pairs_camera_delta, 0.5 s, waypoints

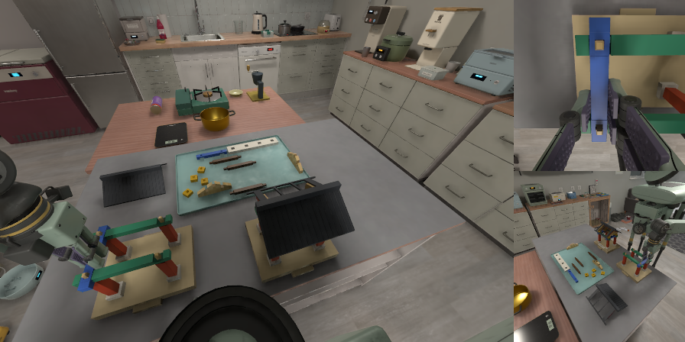R -341 178 374, 0 72 70, 96 -20 20, 17. Base. Camera 1334, 0 -72 -70

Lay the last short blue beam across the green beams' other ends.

grip=+12 | base forward=+0 left=+0 turn_left=+0.0
